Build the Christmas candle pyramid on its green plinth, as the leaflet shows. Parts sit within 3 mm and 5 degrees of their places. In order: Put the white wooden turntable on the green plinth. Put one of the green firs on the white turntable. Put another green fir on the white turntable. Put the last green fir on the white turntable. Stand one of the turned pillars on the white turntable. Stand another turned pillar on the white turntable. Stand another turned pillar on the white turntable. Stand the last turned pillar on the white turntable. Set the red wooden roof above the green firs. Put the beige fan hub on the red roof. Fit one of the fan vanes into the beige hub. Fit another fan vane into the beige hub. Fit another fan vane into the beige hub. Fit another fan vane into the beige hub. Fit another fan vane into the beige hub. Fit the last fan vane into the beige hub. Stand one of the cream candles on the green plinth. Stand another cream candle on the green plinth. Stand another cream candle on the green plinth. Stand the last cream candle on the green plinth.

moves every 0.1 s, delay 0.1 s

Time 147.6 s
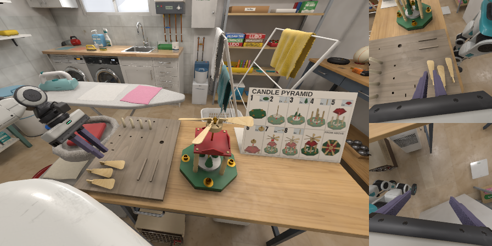C539 R618598200499600500585501448128e592512133 L421609332549587494489500401017e372558264 E531539

L491509499e500502497
hold
hold
L500500501500500501500
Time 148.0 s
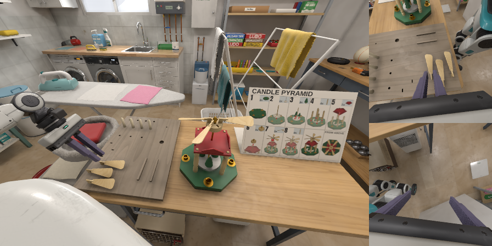C539 R618598200499600500585501448128e592512133 L417612332548587495489500401017e372559262 E531539

hold
L500501500
L500507500
L499514499
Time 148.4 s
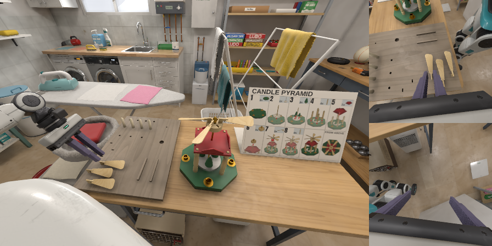C539 R618598200499600500585501448128e592512133 L417612332548588495489500401017e372559262 E531539

L499516500
L500515500
L500509500
hold
